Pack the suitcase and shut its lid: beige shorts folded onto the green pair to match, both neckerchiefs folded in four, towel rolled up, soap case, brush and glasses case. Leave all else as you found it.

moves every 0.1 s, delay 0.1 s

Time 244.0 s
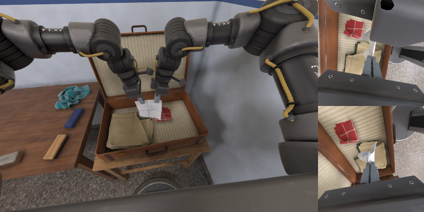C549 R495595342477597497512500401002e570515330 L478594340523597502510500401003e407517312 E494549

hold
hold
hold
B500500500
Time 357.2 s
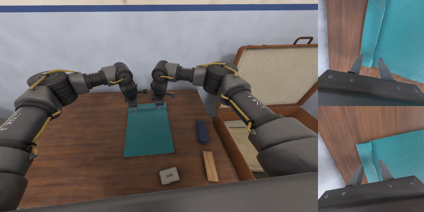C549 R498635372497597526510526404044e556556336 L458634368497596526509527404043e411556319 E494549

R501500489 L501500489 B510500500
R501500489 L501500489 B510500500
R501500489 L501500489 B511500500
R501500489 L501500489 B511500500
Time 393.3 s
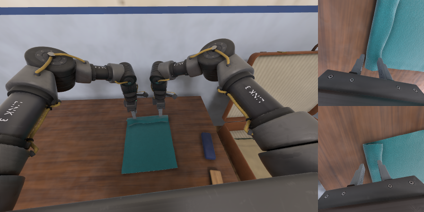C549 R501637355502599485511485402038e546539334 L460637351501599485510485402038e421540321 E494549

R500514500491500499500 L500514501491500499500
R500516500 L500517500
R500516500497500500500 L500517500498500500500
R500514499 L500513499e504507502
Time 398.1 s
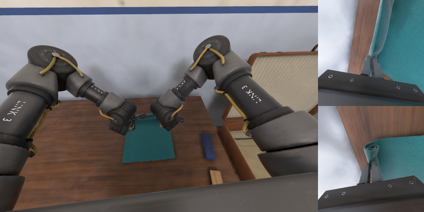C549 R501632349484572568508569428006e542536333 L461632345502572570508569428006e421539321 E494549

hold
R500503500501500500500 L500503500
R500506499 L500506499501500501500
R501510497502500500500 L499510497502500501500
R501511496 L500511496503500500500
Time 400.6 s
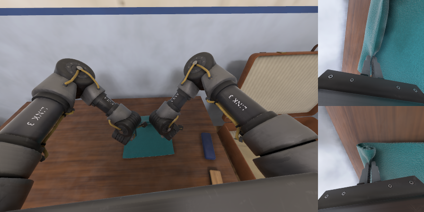C549 R502643345484571569508570429006e537547332 L461643341501571571507571430006e429548322 E494549

R500501496490500499500 L500501496490500499500e465502495
R500501495490500499505e524496505 L501501495490500499504e468507496
R500501495490500498500e521498504 L501500495490500499500e475503496
R501501494489501498504e517496503 L501500495489500500504
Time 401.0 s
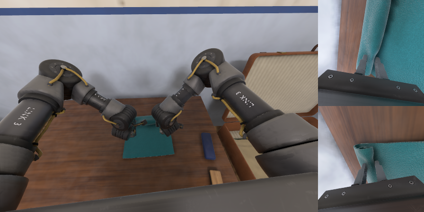C549 R502643344485578560509562422024e544545334 L461644339502579562508561422023e418549321 E494549

R501499494489501498500 L501500494489500500500
R500499494490500499504 L501500494490499500504
R500500493490500498500 L501500493490499499500
R501500492490500498504 L501499493490500500505
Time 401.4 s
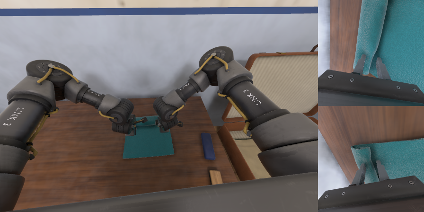C549 R502644341488587548509549413032e550544335 L461645337501587550509549413031e413548320 E494549

R501500492490500498500 L500500492489500500500
R501498493490501498500 L500499492490500500500
R501494495491501498500 L501494494491499500500
R500488497492500498504 L501488497492499500504
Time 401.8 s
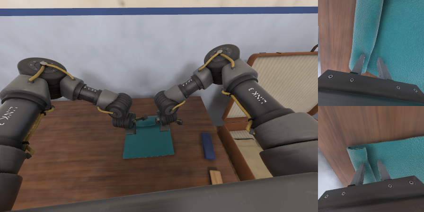C549 R503644338491593535510536407036e553542335 L462644334502593537510536407036e410546319 E494549

R500484500491500498500 L500484500491499501500
R500483502490501497500 L499483502489500501500
R499485507489501497500 L499484507488500501500
R499488511488500497500 L499487511487500501500
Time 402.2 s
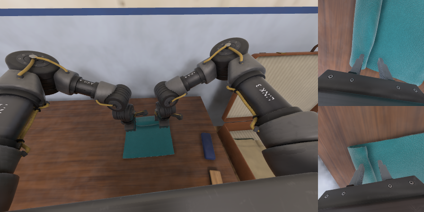C549 R503638338494597524510524403040e556537335 L462639334501597524510524403040e409540318 E494549

R498490517487500497500 L499490517487500500500
R498492520488500497500 L499492520488500500500
R498495519490500498500 L498496519491500500500
R498498515493500499500 L498498515493500500500
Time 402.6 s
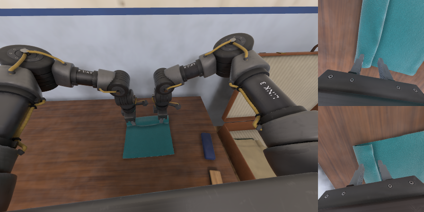C549 R502634344499600506511506401040e556535335 L461634340500600507510506401040e410537318 E494549

R499499508 L499499508
L500499503
hold
R500500500
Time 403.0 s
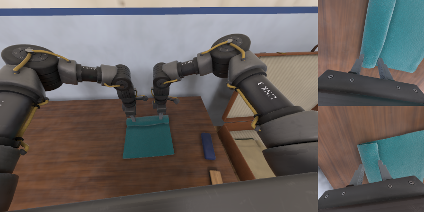C549 R501633348500600500511500401040e554535335 L461634344500600500510500401040e412537318 E494549

hold
R499502500500500500513 L502502499500500500513
R496504497500500501500e498500500 L505505498500500499500e503501500
R493508496500500503535 L508509498501500498539
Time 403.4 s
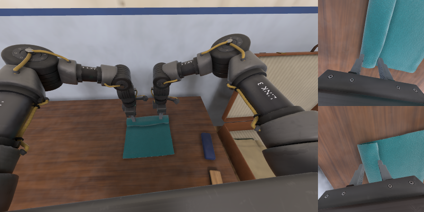C549 R501634348500600500511500401044e554535335 L461634344500600500510500401040e412537319 E494549

R491512496501500504500 L509512498502500496500
R492516497501500504524 L509515499502500496524
R494517500 L505517501
R497517503500500502511 L502517504500500499511
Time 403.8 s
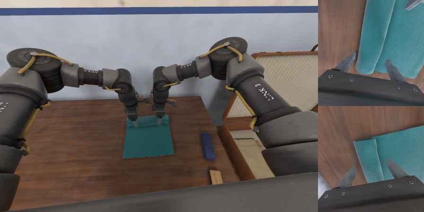C549 R498638347495600501511501401091e554538335 L464638343505600502510502401091e412540319 E494549

R498517506 L501517506500500499500
R499517507500500501506 L501516507500500498506
R499513507 L500513507
R499509505500500501497 L499509505
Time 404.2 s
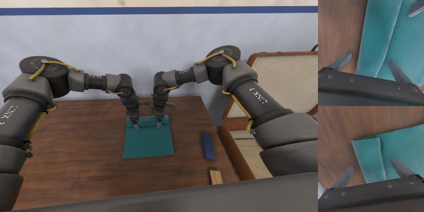C549 R497645349493600501511501401108e553544335 L465645345506600502510501401108e413546320 E494549

R499503504 L500504504
R500500504501500500493 L500500504501500500493
R500500505 L500499505
R499500506500500500495 L499500506500500500488
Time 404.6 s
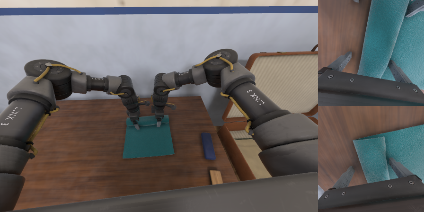C549 R497647351493600501511502401101e553546335 L465647347507600502510502401108e413548320 E494549

R499500506 L499500507
R500500507500500500496 L499500507500500500496
R500500506 L500500506
R499500506500500500495 L500500506500500500495
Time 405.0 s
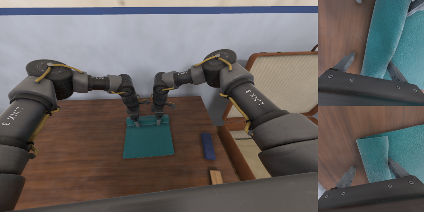C549 R497647353493600501511502401093e552546335 L464647350507600502510501401092e414548320 E494549

R499500506 L499500506
R500500506 L499500506
R500500505 L499500505
R500498502500500500496 L500497502500500500496
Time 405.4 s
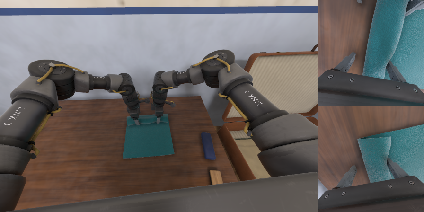C549 R496647356493600501511501401088e551547335 L464647352507600502510501401087e415548320 E494549

R500494499 L500494499
R500489497499500500500 L500489497499500500500
R501485496498500500500e500488499 L500485496498500500500e501488499
R502481497497500499486e499484499 L499481496497500500486e501484499
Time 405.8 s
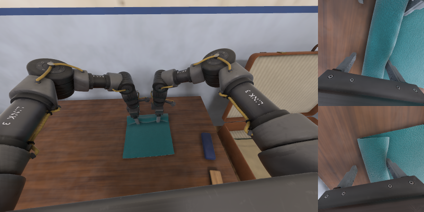C549 R496645356493600500511501401084e551545335 L464645352507600502510501401083e415547320 E494549

R503480498496500498500 L497480497496500501500
R505481500495500497482 L494482499494500502482
R508488501492500495500 L492488500492500503500
R509493504491499495484 L491493503490500504484
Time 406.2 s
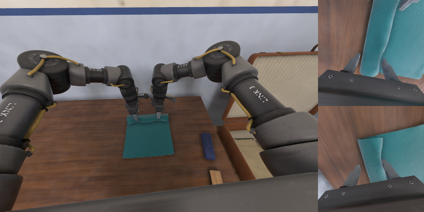C549 R498637355495600495511495401055e551540335 L463638351506600496510495401055e416541320 E494549

R507498507491499495500 L492498505490500503500
R505500507494500497500 L495500505493500502500
hold
R500500500499500499500
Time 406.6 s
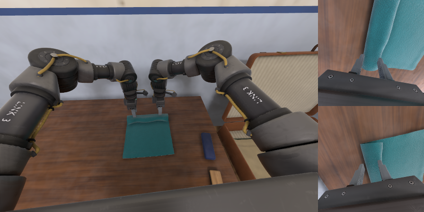C549 R500636357501599483511483402039e544540333 L460636353502599484511483402039e422540321 E494549

L500500499500500500500
hold
L499501501
R500503502498500500500 L500503502498500500500
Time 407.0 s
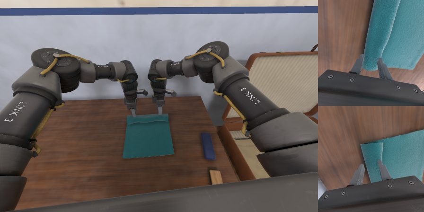C549 R500636357502598483511482402039e543540333 L460636353502599483511483402039e423541321 E494549

R501505502496500500500 L500505502496500500500
R501510502493500499500 L500509502493500500500
R500512502492500499500 L500511503491500499500
R499514502492500499500 L500514502492500499500
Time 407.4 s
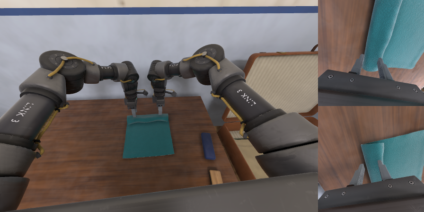C549 R501638358503597477510477403039e539543333 L459638354502597478511478403039e427543322 E494549

R500513501494500499500 L500513501494500499500
R500513500 L500513499
R500513499499500500500 L500513499
R500511500 L500512500
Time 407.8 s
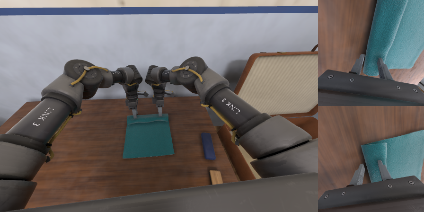C549 R500643358504595469510469406039e530551330 L460643354504595469510468406039e436550322 E494549

R500509499500500500492 L500509500500500500492
R501505499503500500500 L500505498503500501500
R501502497506500501489 L500501497506500501486
R500499497508500501500 L500498497508500501500
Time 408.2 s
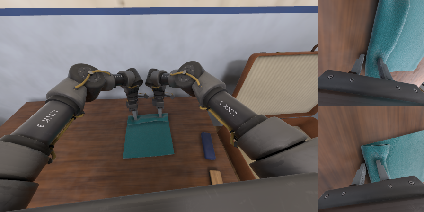C549 R501647358504595469510469405032e530553330 L460647354503595470510470405038e436552322 E494549

R500499497509500501495 L500498498509500501495
R500500497509500501500 L500500498509500501500
R499500498509500501497 L500500497508500500496
R499500498509500501500 L500500497508500500500
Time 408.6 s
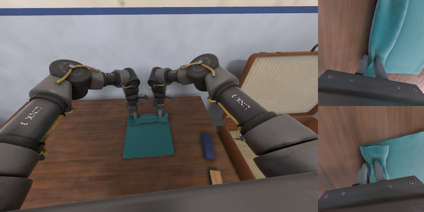C549 R501646357502598480511480403021e541549333 L460646353502598481511481402021e426549322 E494549

R499500497509500501496 L500500498509500501497
R500500497509500501500 L500500498509500501500
R500500498508500501494 L500500498508500501494
R500500498508500501500 L500500498508500501500
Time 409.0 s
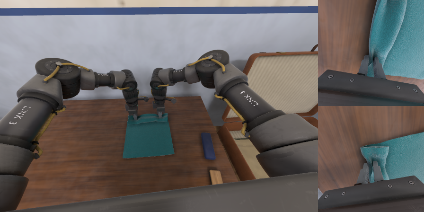C549 R501645356501600493511493401015e547546335 L460646352501600493511493401015e419547321 E494549

R500500498508500501495 L499500498508500501495
R500500497508500501500 L499500498508500501495
R500500498508500501500 L500500498508500501500
R500499499506500501500 L500500499506500500500
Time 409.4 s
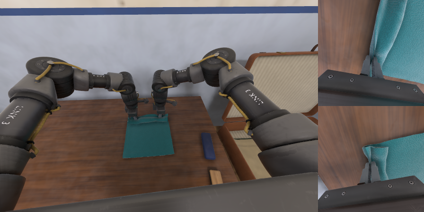C549 R501645355500600503511503401004e551545335 L460645351499600504511504401007e415546320 E494549

R500499501 L499500500503500500500
R499499502502501500500 L499500501
R499499502 L499500502501500500500
R500499501502500500500
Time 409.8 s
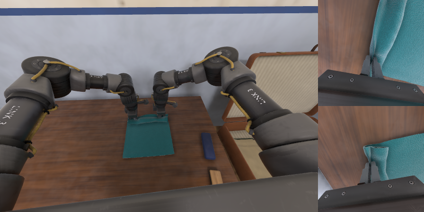C549 R501645355499600509511509401004e552544335 L460645351499600509511509401007e414545320 E494549

hold
R500500500
hold
hold
R500496502502500501500 L499497501502500501500
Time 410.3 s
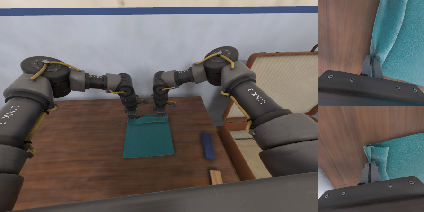C549 R501644355499599510511510401004e552544335 L460645351499600510511510401007e413545320 E494549

R500492503504500501500 L500492502505500500500
R500487503507500502500 L500487503507500500500
R499484502509500502500 L500484504509500499500
R500482501512499503500 L499482502513501499500
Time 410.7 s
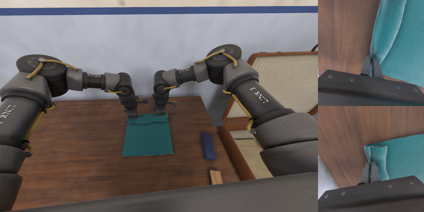C549 R501642356498599515511515402004e554542335 L460642352499599515511515402006e412543319 E494549

R500482499515499504500 L500481499516501499500
R501482495517499505500 L501482495518501499500e491487496
R501484492518499505500 L501484492518501499500
R502489490517499504500 L501489490518501499500
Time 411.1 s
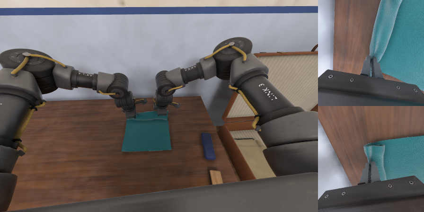C549 R501634356492594534510535407004e558537335 L460634352501594535510535407006e408539318 E494549

R501493489517499504500 L501494489518501499500
R501496488518499504500 L501497487518501500500
R501498487518499503500e470501497 L501497486517501500500
R501498488515499502500 L501497488515501500500
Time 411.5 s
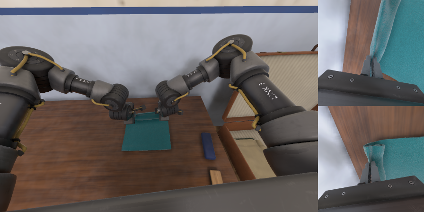C549 R501631352486582555509557418004e556536335 L460631347502582557509557418006e409538318 E494549

R500497490511499502500 L501498491511501500500
L501499495506501500500
hold
R501500501501500500500 L500500501501500501500
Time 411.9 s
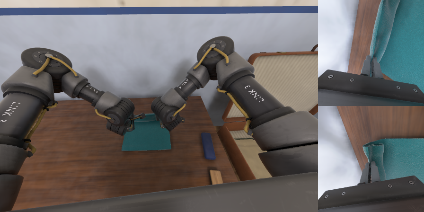C549 R502630348482572567508569428004e545537334 L461630343504572569508569428006e418540320 E494549

R500500500
hold
hold
hold
